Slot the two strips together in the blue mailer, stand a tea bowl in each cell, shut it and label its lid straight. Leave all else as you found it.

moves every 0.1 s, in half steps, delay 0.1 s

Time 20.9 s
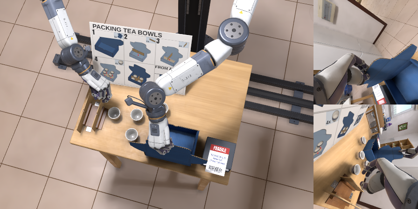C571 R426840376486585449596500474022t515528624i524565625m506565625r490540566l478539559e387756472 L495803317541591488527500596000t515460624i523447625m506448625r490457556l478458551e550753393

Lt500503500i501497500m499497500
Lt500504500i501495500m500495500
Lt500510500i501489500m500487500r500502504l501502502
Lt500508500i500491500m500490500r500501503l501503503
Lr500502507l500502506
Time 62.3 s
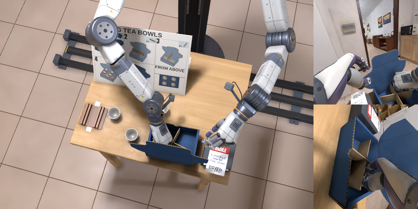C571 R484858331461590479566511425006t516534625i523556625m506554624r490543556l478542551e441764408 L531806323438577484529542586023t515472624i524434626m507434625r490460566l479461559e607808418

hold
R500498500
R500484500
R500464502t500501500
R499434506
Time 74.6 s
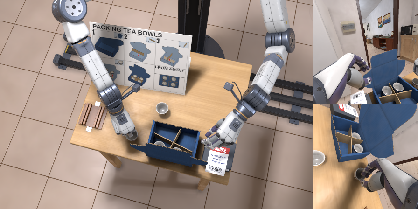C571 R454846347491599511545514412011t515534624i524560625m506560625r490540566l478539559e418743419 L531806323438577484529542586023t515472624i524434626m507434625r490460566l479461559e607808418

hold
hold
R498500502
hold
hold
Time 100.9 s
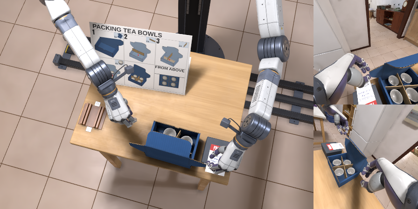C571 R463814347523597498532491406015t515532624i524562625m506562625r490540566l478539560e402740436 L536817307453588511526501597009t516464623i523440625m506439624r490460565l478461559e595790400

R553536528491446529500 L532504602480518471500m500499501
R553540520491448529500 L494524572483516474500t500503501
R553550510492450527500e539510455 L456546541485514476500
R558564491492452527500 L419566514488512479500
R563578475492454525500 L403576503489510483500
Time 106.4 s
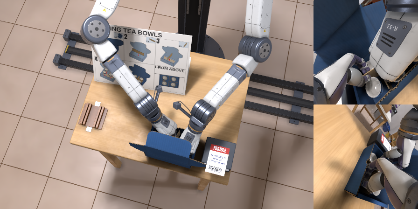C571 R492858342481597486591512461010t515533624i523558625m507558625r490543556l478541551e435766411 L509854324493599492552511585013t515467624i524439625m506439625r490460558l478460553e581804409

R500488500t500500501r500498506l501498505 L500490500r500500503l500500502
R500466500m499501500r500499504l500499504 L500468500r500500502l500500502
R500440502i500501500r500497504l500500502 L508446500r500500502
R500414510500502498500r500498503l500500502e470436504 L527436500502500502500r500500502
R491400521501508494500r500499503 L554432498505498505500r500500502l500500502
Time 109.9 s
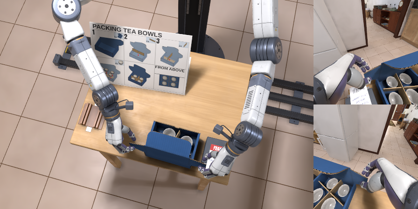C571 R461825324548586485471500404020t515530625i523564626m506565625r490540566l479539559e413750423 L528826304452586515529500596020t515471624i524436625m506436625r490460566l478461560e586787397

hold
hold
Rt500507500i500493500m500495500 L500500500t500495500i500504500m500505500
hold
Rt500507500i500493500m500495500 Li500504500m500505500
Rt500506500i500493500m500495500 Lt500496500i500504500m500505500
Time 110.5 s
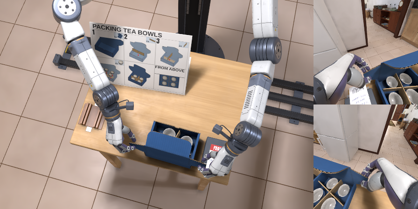C571 R461826324548586485471500404011t515534625i523559626m506561625r490540566l479539559e413751423 L528826304452586515529500596014t515468624i524439625m506439625r490460566l478461560e585787397

Rt500506500i500493500m500495500 Lt500496500i500504500m500505500
Rt500506500i500494499m500495500 Li500504500m500505500
Rt500502500i500497499m500494500 Lt500496500i500505500m500505500
Rt500504499i500495499m500499500 Lt500496500i500504500m500505500
Rt501508497i499493498m500499499r500500499l500500499 Lt500498500i500505500m501500500
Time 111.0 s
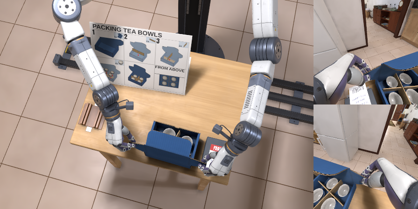C571 R461826324548586485470500404000t515539626i524554627m506555626r490540566l479539559e413751423 L528826304452586515529500596003t515463624i524444625m506446626r490460566l478461560e585787397

Rt501511496i498492498m500498498r500500497l500500497 Lt500497499i500501500m500502499r500500499
Lt501493497i499502498m500504497r500500497l501500498
Rr500500497 Li499501498
R502500502502508500500r500500497l501500498 L502500502500494500500t501492498i499503499m500505498r500500497l501500497
R504502509504520499500 L502500509502480498500r500500497
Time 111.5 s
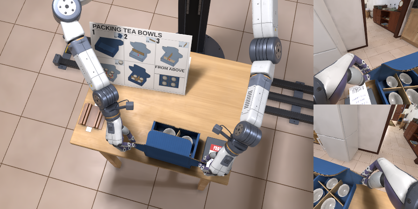C571 R461826324548586485470500404000t515540625i525553626m507554625r490540563l479539557e413751423 L528826304452586515529500596000t515462624i524447625m507447625r490460564l479461558e585787397

R507502516507536497500r500500497l500501498 L504500517506464499500r500500497l500500498
R511502523507546495500 L502500525508454500500r500500497l500500498
R515502524505552495500r500501498l500501498 L502502529510448502500
R517500524504552493500e505516497 L497500530509448506500i500501499m499506497r500499498l500499498
R521500523502550490500t503509497i499495498m499495497r499501499l500501498 L495500532508450508500
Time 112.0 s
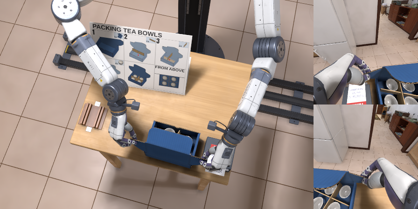C571 R463826327545586476445505417000t514540625i524551626m507556626r490540559l479541554e412755425 L529826307449586505501495600000t514462625i523448625m507446626r491460560l479460555e591795403

R528500523501548488500 L491500533508450510500
R532502520501546486500r500501499 L485502531510454510500t504492498i500500501r499499499l500499498
R533502516502538482500 L481502529511462513500
R534502512503532478500t506508498m500494498r500501499 L480504526513470515500e484516515
R537504510501526476500 L476504525514474520500t505495498i499502499r500499499e496508509
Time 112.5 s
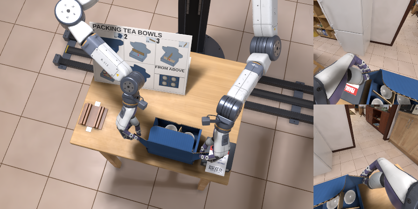C571 R467826332540582460418513444000t513541624i525551626m506557625r490541558l478542552e414759423 L528826314444582490464487592000t513460624i524447626m507445626r490459558l478459552e590804409

R538504506499524475500i497493498m500494498 L474506523514476522500e499504506
R536506504497522477500 L475506521512476521500e496508507
R535506500496520481500 L473506519510478519500e497506505
R533506497495520485500t503510497i498491497m500499500 L470506516507480516500t500491497m499505498e495506505
R530506495495516487500 L470506514505484513500e493506505
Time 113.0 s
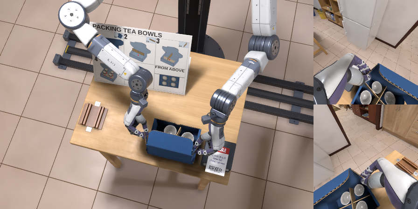C571 R473826333545574450412527462000t516538625i524554627m506553624r490542557l478542552e417763422 L524826318435574483448473581003t518464625i524444626m507447625r490458557l478459552e590806412

R528506494496512489500 L473506510503488513500e493506505
R523508499498506491500e511522498 L477508513502494511500e499506506
R522514511499500494500t498513496e503528507 L483514519502502509500t497488497m500505498r500499500
R520522521499494494500e496536516 L488522526
R520528527499492494500e493542521 L491532531505508507500
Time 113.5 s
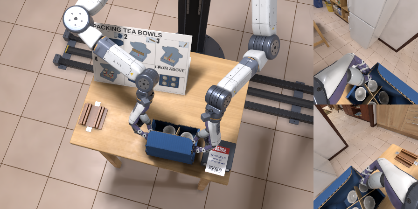C571 R477826334543569442410532471005t519536626i526556627m507555625r490542557l478542552e419767421 L522826320432569476441469575007t518466625i524443627m506445626r490458557l478459552e591807413

R517530522499492494500e493538521 L492532527505508505500
R516524512t498514496m500499500e499528512 L490528518
hold
hold
hold
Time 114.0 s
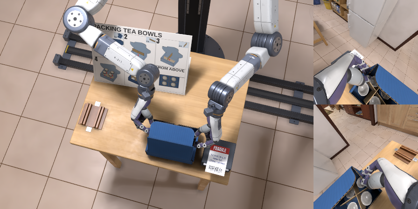C571 R478829339546567442411534469006t517534626i526556627m507554625r490542557l478542552e417774425 L523829325430568477443467576009t515467626i524442627m507444626r490457557l478459552e594810417

Rm499498498
Lt501487496i499508497m499508497
R511516498 L483520504503506503500
R511524505503492497500m500500501e500520508 L483526513505508503500
R514532511e498534518 L483534519505510505500
R513538515501492494500m500499500e501544523 L487540522505510505500
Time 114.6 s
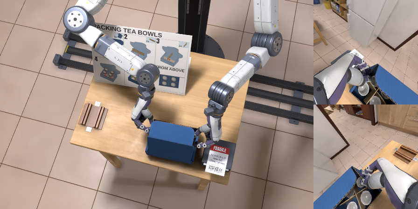C571 R479830339546567442411534469006t517534626i526556627m506552624r490542557l478542552e417775426 L523830326429567477444467576010t516468626i525441626m507445626r490457557l478459552e594811418

R513542515501492494500e502548527 L489544520505510505500
R511544515501490494500e501548531 L494544517505508505500
R509540514501490494500e501546531 L499542514505508505500
R507538514499492496500e500536527 L501540513505508505500
R504534511499494496500e499526522 L504536509503508505500
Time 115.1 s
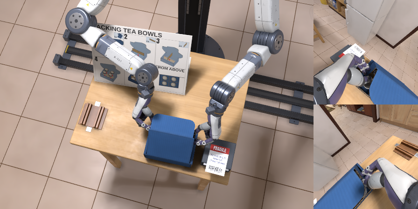C571 R479837343550565443414537466005t516534626i526557628m506552624r490542557l478542552e416785433 L523837330427565480447464577011t515469626i525441627m507445626r490457557l478459552e597814423

R502532509501494496500e498522520 L505532505
R501522504t502515496 L503524503503506503500
hold
hold
hold
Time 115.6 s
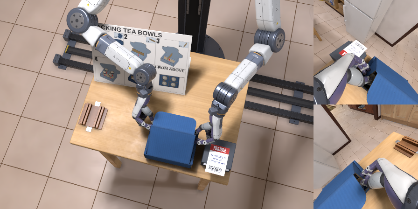C571 R479842346553563443415538464004t514535626i526556627m506552624r490542557l478542552e416790437 L524842332425563482450463578011t515470626i525442626m507446626r490457557l478459552e599815425

hold
Re496482489
Re495466478
Re494456474
Re497464479
Rt504515495
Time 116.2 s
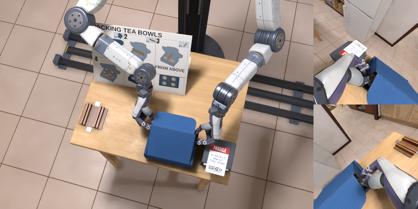C571 R479842346553563443415538464004t515535626i526556627m506552624r490542557l478542552e415785434 L524842332425563482450463578011t515470626i525442626m507446626r490457557l478459552e599815425

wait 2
Lt500489498i498505499m499504499
Lt500497500i500501500m500501500
Re501510504 Lt500501500i500498500m500498500
Lt500503500i500496500m500496500
Lt500505499i500493500m500490500r500500501l500500501
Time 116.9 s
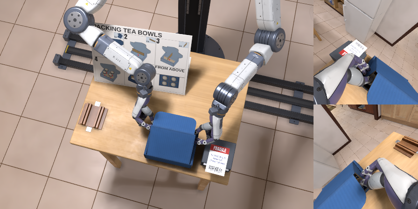C571 R479842346553564444415538464004t515535626i526556627m506552624r490542557l478542552e415783433 L524843332424563483451462578014t515472627i525440627m507445626r490457557l478459552e599815425

Lt500515498i500484499m500481499r500502503l500500503
Lt500519498i500475497m500476499r500501503
Lt500514498i500475496m500481499l501502505
R502504500500498500500 Lt500506499i498489499r500500502l500501503
Li499500501r500500502
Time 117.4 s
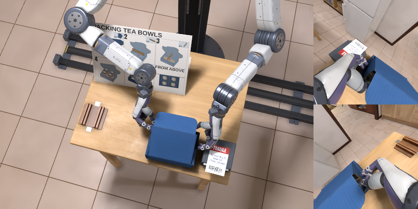C571 R479842345553564444415538463004t516535626i526555627m506553624r490542557l478542552e415784433 L524843332424563484451462579060t515490624i525413624m507418625r490458561l479460556e599815425

Li499505502r500500502l500500502
Lr500500502
Lr500500502
Lr500500502
Re503512507 Ll501501501
Lr500501501
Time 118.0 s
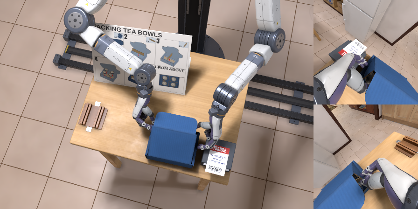C571 R479842346553563444415538463004t516535626i526555627m506553624r490542557l478542552e415784434 L524843332424563484451462579059t515490624i524416625m507416625r490459564l478460559e599815425

Re504516509 L508496500r500501501
L528482502
L555470502
R502502498 L580474498
L586480491500504500500
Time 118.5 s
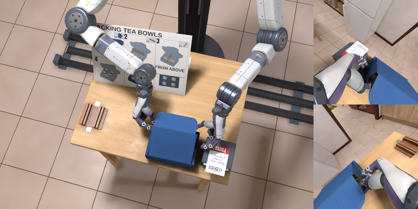C571 R479842346553563444415538463004t516535626i526555627m506553624r490542557l478542552e415786435 L528840332424563484451462579059t515490624i524416625m507416625r490460566l479461560e603814425

L559474491497514497500
L520458494493528494500
L473440502488542489500
L443428508487552487500
L427420512485558486500e493454441
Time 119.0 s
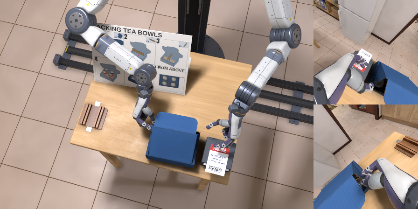C571 R480842345553564444415538463004t516535626i526555627m506553624r490542557l478542552e416786435 L537830332425566495467468589059t515490624i524416625m507416625r490460566l479461560e613807421

L426424512485560486500
L427434512485558486500
L426452512485558486500
R500502500 L423472513485560486500
Rt502514496i497490497m500499500 L423490513485560486500
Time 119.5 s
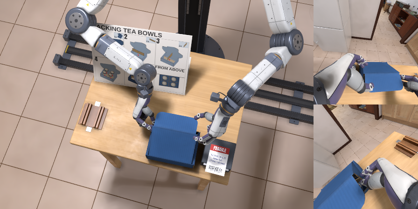C571 R480842345553564444415538463004t516535626i526555627m506553624r490542557l478542552e415787435 L522815336436575518505481598059t515490624i524416625m507416625r490460566l479461560e608799410

Rt502515496 L423504513485560486500
L425512514483556486500
L429518513485554486500
Ri496491497 L438522513484546488500
L455528510485536493500
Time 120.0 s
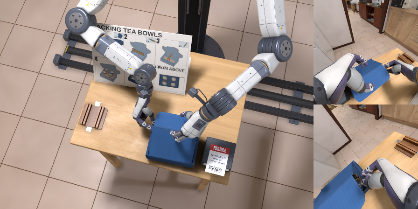C571 R480843345553564444415538463004t516535626i526555627m506552624r490542557l478542552e415787435 L505816340458584534548490587059t515490624i524416625m507416625r490460566l479461560e594792401

L472538508486522497500
L489544504487510501500
L496544501489504502500
L500528502
hold
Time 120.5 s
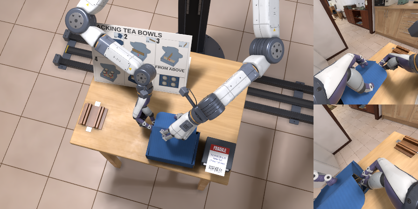C571 R479843345553564444415538463004t516535626i524554627m506552624r490542557l478542552e415787435 L498825341467589531563497577059t515490624i524416625m507416625r490460566l479461560e588794401

L500502500
hold
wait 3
Re497478487
Rt501516495i499493498m500499499e495458476
Rt501515496e495446468
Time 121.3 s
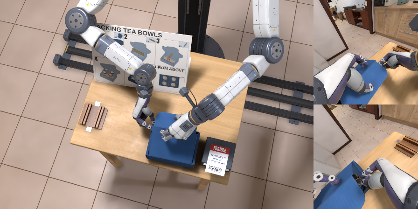C571 R480843346553564444415538463004t516535626i524554627m506552624r490542557l478542552e415786434 L498827341466589530563498577059t515490624i524416625m507416625r490460566l479461560e588794402

Re499446469
Re501448469
Re504452472
Rt501515495i497492497
hold
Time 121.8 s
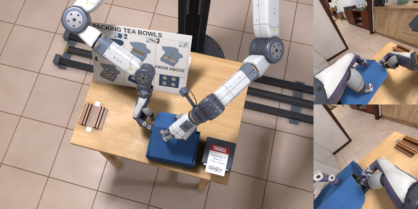C571 R480843346553563444415538463003t516535626i525554627m506552624r490542557l478542552e415774427 L498827341466589530563498577059t515490624i524416625m507416625r490460566l479461560e588794402

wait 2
Rt500511497i498494498m500500501
Rt500504499i500498499m500500501
Rt500499500i500501500m500501500
Rt500497500i500503500m500503500
Rt500495500i499505500m500506500
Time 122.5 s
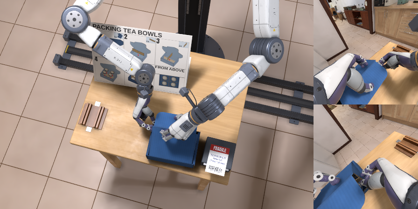C571 R480843345553564444415538463006t516533626i525556627m506553624r490542557l478542552e415772427 L498827341466589530563498577059t515490624i524416625m507416625r490460566l479461560e588794402

Rt499491499i500511499m500512501r500499504l500500502
Rt499495499i499510499m500509501l500498505
Rt499498499i499505499
Rt500502499r500500502l500500503
Rt500502499r500500502l500500502
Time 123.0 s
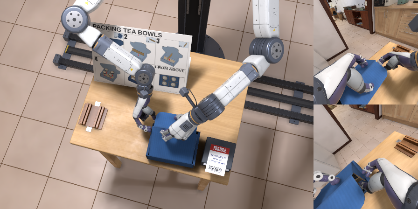C571 R480843345554564444416538463023t515527625i524566626m506564625r490541562l478540557e415772427 L498827341466589530563497577059t515490624i524416625m507416625r490460566l479461560e588794402

Ri500499500r500500502 Lt500499500
Rm500501500r500500502
Rr500500502l501500501
Rr500500502 L500502500
R498498502 Lt500499501
R484484515r500499501l500499501e481502520
R467472527e461508545
R445472537e446514566
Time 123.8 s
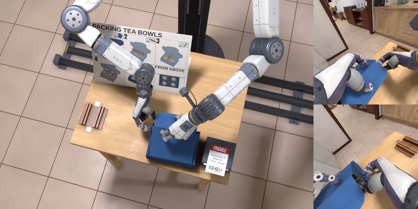C571 R479842346554564444416538463021t515529624i524565626m506565625r490541565l479540559e414772428 L498827341466589530563497577058t515490625i524416625m507416625r490460566l479461560e588794402

R429484531500498498500e446518574 Lt499499500
R438504502501492494500e463524561
R458524468500486490500e489522530 Lt499500499
R487540438501480488500
R507544426499480485500
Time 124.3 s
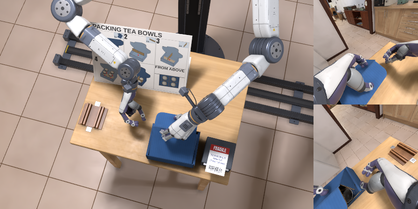C571 R466840349558562447419541459021t515529624i524565626m506565625r490540566l478539560e405776441 L498826341467589530563498577058t515489625i524416625m507416625r490460566l479461560e588794402

R526534440500486490500 Lt500501500
R533522464499492494500
R528508486
hold
R504500499
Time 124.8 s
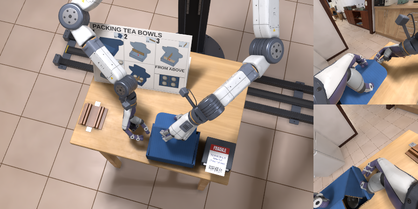C571 R471847338568558454427547451021t515529624i524565626m506565625r490540566l478539560e411780435 L498827341467589530563497577059t515490624i524416625m507416625r490460566l479461560e588794402

hold
hold
Lt500499500
R500502500
R503508497500498500500
R506514493500496500500
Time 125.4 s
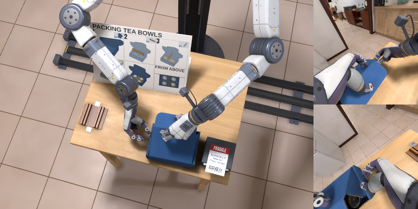C571 R472847338567558454427547451021t515529624i524565626m506565625r490540566l478539560e412780435 L498827341466589530563497577059t515490624i524416625m507416625r490460566l479461560e588794402

R508518492500496500500
R510518492500496500500
R508516494
R505512497
R500510500
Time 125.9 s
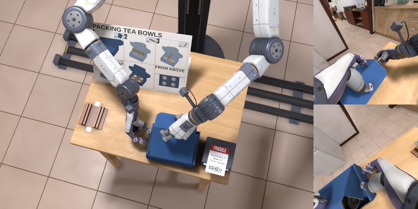C571 R473850336569557456428547449021t516529624i524565626m506565625r490540566l478539560e414782433 L498827341467589530563497577058t515490624i524416625m507416625r490460566l479461560e588794402

hold
Rt497501500
hold
R502506498t496502500
hold
Rt495502500
Rt495503500
hold
Rt495503499 L503504497489498504500
L505508497472496508500
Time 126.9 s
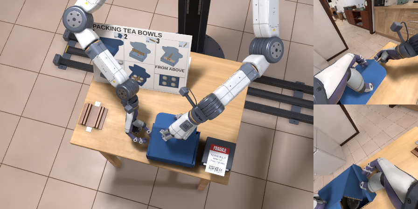C571 R473851336569557456428547449022t517528625i524565626m506565625r490540566l478539560e414782433 L498827341467589530563498577058t515490624i524416625m507416625r490460566l479461560e588794402

Rt494503499 L508516494457494511500
Rt494503499 L506522491450494511500t499500500
Rt494503499 L502530482463496508500
L496538470485498503500
L495534466502500500500t497499500e480490487
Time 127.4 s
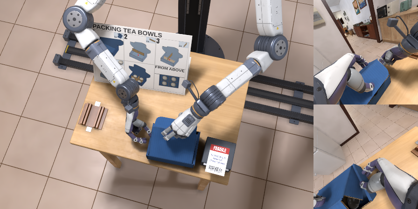C571 R473850336569557456428547448021t516529625i524565626m506565625r490540566l478539560e414782433 L499831338459591501560526576059t517490624i524416625m507416625r490460566l479461560e594802409

Rt494502499 L495522476
Lt496498500
hold
Lt496497500
R500510500t493503499 Lt495497500
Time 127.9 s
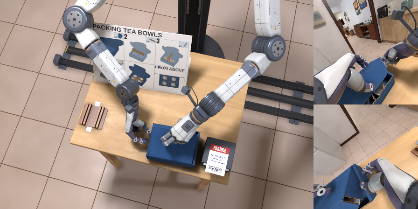C571 R473850336569557456428547449021t516529624i524565626m506565625r490540566l478539560e414782433 L498834335459591503560524577059t517491624i524416625m507416625r490460566l479461560e593801407

L501508496498500500500
L501514496
L501518496496500501500
L501518496496500501500
L500518498494500501500
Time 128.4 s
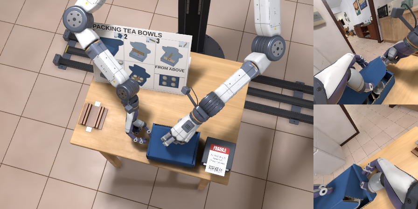C571 R473850336569557456428547449021t515529624i524565626m506565625r490540566l478539560e414782433 L498835335459591502560525576059t515490625i524416625m507416625r490460566l479461560e592801408

L500518498491500502500
L500518500489500504500r500500501
L502518502489500504500
L502520502487500501500t498497499
L503524507487500501500
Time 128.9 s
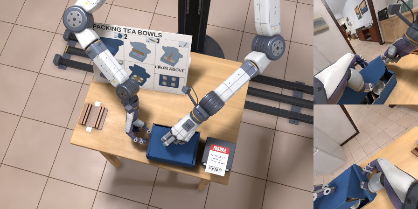C571 R473850336569557456428547449021t515529624i524565626m506565625r490540566l478539560e414782433 L498837335458590494559532574059t514490625i524416625m507416625r490459565l479461560e594804411

L502528509485500503500r499501501
L499502496504500501500t498498500
hold
hold
Rt493503498 Lr500502501
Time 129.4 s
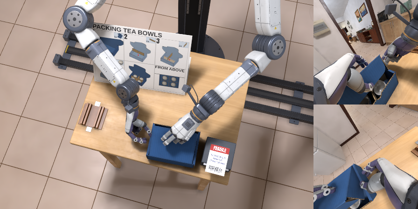C571 R473850336569557456428547449021t515529625i524565626m506565625r490540566l478539560e414782433 L498837335458590492559534573059t514491624i524416625m507416625r489460566l479461560e594804411

Lr501502501
L500504498500500500500t499496500
R500508502t493503499
R496498507500502508500 L500502498506500499500
R495486515499506514500 L501498496513498499500
R499478531497508522500 L501496494515498497500r500500501
